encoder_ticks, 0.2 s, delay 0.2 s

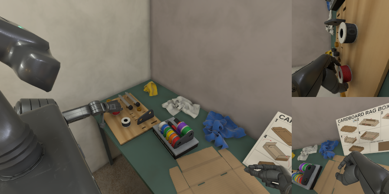R joints 30 45 -16 96 74 -68 49, 518 -236 210, -5 78 -62, 95 -14 -26, 3, tips 15 33 124, 16 60 125, 6 44 74, -10 40 66, -21 39 60. L joints -26 46 13 109 11 -39 -14, 372 528 47, 26 66 -71, -93 37 0, 37, tips 15 -11 124, 15 -83 126, 6 -43 74, -10 -40 65, -21 -39 59. Torso joints 379. Base. Camera 71 -235 741, 48 64 -60, 79 -61 -3
2395,2556,1864,3135,2894,1273,2603,3,15,33,124,16,60,125,6,44,74,-10,40,66,-21,39,60,1747,2569,2194,3292,2171,1601,1889,37,15,-11,124,15,-83,126,6,-43,74,-10,-40,65,-21,-39,59,379,0,0,2048

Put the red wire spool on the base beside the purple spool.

2395,2556,1864,3135,2894,1273,2603,3,15,33,124,16,60,125,6,44,74,-10,40,66,-21,39,59,1747,2566,2193,3290,2168,1604,1889,43,15,-9,125,15,-86,126,6,-43,75,-10,-40,66,-21,-38,60,379,0,0,2048
